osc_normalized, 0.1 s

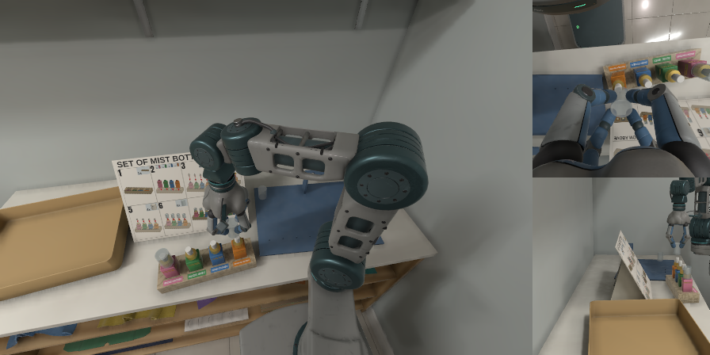R 371 182 209, 0 -1 -100, 76 65 -1, 29, tips 0 -23 157, 24 0 157, 0 25 157, -24 0 157. Base. Camera 21 148 717, 71 -13 -70, -18 -98 0

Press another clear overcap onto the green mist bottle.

[-0.013, 0.147, 0.023, 0.000, 0.000, 0.000, 0.82, 0.000, 0.000, 0.000, 0.000, 0.000, 0.000, 0.000, 0.000, 0.000, 0.000, 0.000, 0.000, 0.000, 0.000, 0.000]
